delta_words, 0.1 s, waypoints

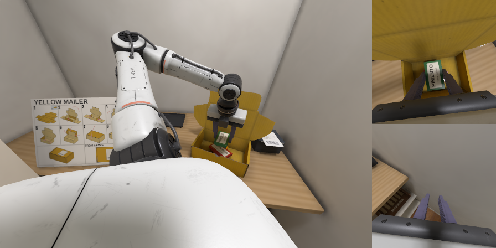R 351 312 -37, 59 78 21, 30 3 -95, 30. L 165 354 436, 14 95 28, 89 0 -45, 55. Base. Head 80 33. Camera 1314, 0 54 84, 100 0 0

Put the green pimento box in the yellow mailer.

R right 0 L left 1 down 37 tipaway 0 close 10 B500500500 E496500
